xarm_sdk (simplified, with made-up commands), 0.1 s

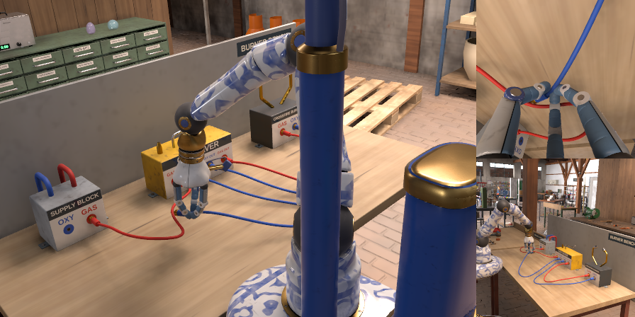R 466 14 89, 7 7 -100, -68 74 1, 3, tips 0 -18 147, 4 1 148, -6 2 149. Base. Camera -421 579 743, 69 -57 -44, -65 -75 -6
arm.set_servo_cartesian([465.6, 14.2, 88.6, 179.5, 5.5, -137.4])
arm.set_gripper_position(18)
arm.move_thumb(0.0, -17.9, 147.1)
arm.move_index(4.3, 1.2, 148.1)
arm.move_middle(-6.0, 1.7, 149.2)
base.move(0.0, 0.0, 0.0)

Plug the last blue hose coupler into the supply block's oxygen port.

arm.set_servo_cartesian([487.3, 67.3, 88.1, 179.9, 7.0, -144.2])
arm.set_gripper_position(58)
arm.move_thumb(0.0, -5.8, 141.1)
arm.move_index(-14.4, -8.3, 135.6)
arm.move_middle(14.9, -8.4, 135.4)
base.move(0.1, 0.0, 0.0)
